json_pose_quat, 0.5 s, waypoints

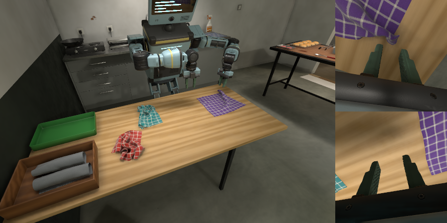R 460 12 163, 0 1 -100, 18 98 1, 40. L 399 332 77, 3 -15 -99, -98 -21 0, 30. Base. Camera 1348 -474 681, -76 27 -59, 36 93 -4
{"right": {"position": [0.460, 0.012, 0.163], "rotation": [0.002, 0.090, 0.996, 0.004], "gripper": 0.040}, "left": {"position": [0.399, 0.332, 0.077], "rotation": [0.049, 0.776, -0.626, 0.058], "gripper": 0.030}, "base": [0.000, 0.000, 0.000]}

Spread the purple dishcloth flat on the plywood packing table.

{"left": {"position": [0.485, 0.355, 0.055], "rotation": [0.014, 0.766, -0.642, 0.014]}}
